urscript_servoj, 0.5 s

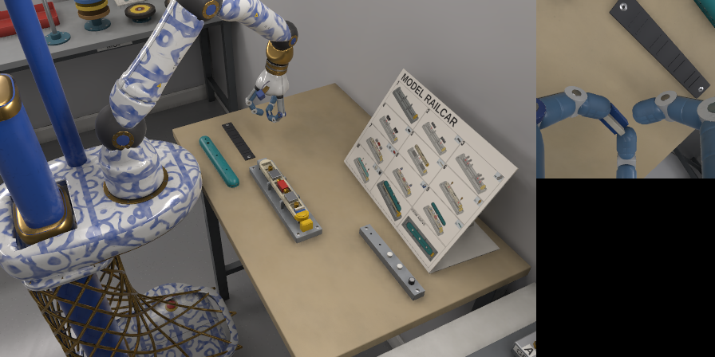R joints 7 34 25 102 -8 58 -82, 466 115 89, -21 7 -98, -20 97 12, 23, tips 0 -23 133, 13 8 131, -17 11 133. Torso joints 581. Base. Camera -10 -1011 950, 29 68 -67, 91 -42 -3
servoj([0.1298, 0.5918, 0.4435, 1.7739, -0.1380, 1.0107, -1.4368])
rq_move(214)
set_thumb([0.000, -0.023, 0.133])
set_index([0.013, 0.008, 0.131])
set_middle([-0.017, 0.011, 0.133])
set_torso([0.581])
set_base([0.000, 0.000, 0.0000])

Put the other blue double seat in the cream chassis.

servoj([0.3076, 0.4083, 0.3360, 2.0227, 0.0859, 0.8563, -1.1657])
rq_move(241)
set_thumb([0.000, -0.020, 0.131])
set_index([0.013, 0.007, 0.130])
set_middle([-0.014, 0.005, 0.131])
